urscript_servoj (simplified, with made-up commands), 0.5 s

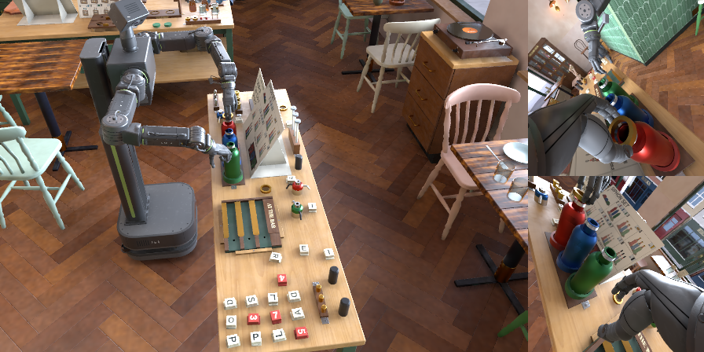R joints 79 101 -87 101 113 -50 -40, 411 -489 182, 0 0 -100, 87 50 0, 50, tips 13 8 105, 20 71 106, 6 70 105, -8 34 56, -18 32 50. L joints 95 1 -97 79 106 -48 -17, 461 -185 213, 0 1 -100, -1 100 1, 43, tips 13 -12 104, 20 -69 105, 5 -68 105, -9 -36 47, -18 -35 43. Torso joints 716. Base. Camera 438 -1864 1312, 8 74 -66, 99 -12 -1
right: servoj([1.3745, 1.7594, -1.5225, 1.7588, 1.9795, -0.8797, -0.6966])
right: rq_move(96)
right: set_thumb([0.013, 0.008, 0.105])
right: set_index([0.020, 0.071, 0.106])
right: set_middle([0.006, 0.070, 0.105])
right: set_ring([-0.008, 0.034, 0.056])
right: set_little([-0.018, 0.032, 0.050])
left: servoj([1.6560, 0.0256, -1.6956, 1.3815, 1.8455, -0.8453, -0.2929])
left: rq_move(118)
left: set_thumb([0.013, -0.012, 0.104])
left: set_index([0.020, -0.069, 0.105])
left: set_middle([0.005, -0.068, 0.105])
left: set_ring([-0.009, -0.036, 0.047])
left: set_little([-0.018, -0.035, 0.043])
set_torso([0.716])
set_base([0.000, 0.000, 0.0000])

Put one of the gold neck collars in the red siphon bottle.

right: rq_move(95)
right: set_thumb([0.013, 0.007, 0.105])
right: set_index([0.019, 0.071, 0.106])
right: set_ring([-0.008, 0.033, 0.056])
right: set_little([-0.018, 0.032, 0.049])
left: servoj([1.6012, 0.0210, -1.7254, 1.3756, 1.8024, -0.8046, -0.2989])
left: rq_move(165)
left: set_thumb([0.014, -0.028, 0.102])
left: set_index([0.019, -0.061, 0.104])
left: set_middle([0.005, -0.060, 0.103])
left: set_ring([-0.009, -0.036, 0.046])
set_base([0.000, 0.000, 0.0002])
